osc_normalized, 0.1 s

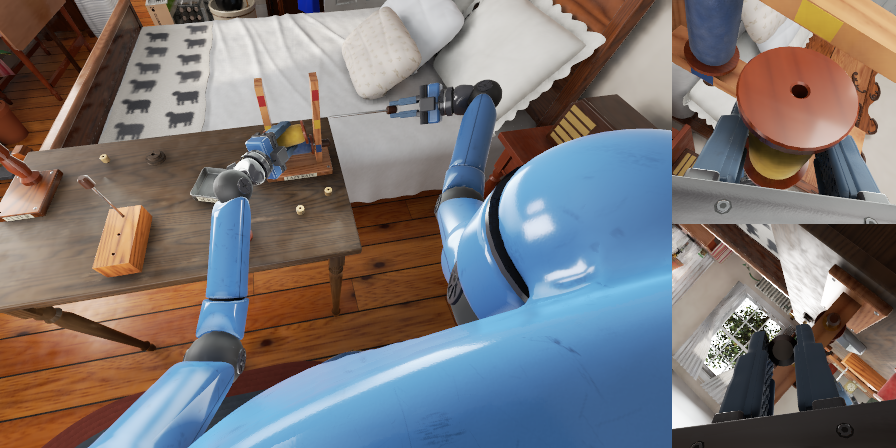R 618 -534 161, 70 61 -37, -60 21 -77, 20. L 650 -220 177, 59 -78 -18, 35 5 94, 48. Base. Camera 90 -36 668, 47 -27 -84, -50 -86 0

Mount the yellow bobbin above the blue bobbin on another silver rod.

[0.005, 0.029, -0.002, 0.003, 0.006, -0.001, 1.00, 0.007, -0.039, -0.019, 0.052, -0.069, -0.014, 0.18, 0.000, 0.000, 0.000]
